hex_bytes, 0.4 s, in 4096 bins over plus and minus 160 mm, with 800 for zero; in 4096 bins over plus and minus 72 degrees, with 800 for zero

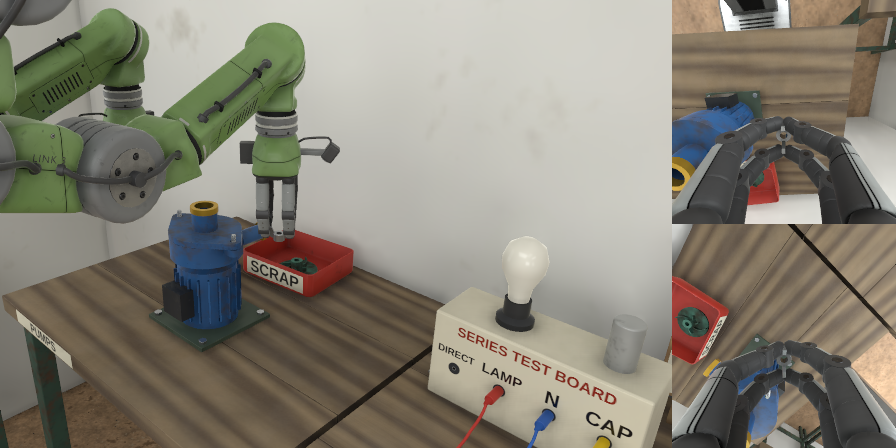R -74 366 840, 1 100 1, 0 1 -100, 0, tips 18 -6 145, 18 7 146, -18 6 146, -18 -7 145. L -336 366 975, 0 100 1, -70 0 71, 0, tips 18 5 145, 18 -8 146, -18 -6 146, -18 7 145. Base. Camera 576, 1 39 92, 100 -4 0

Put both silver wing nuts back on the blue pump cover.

4D06C68238007F577EFFF8008008008008008008008008008008008005D452B81B805804886FFF800800800800800800800800800800800800800800800
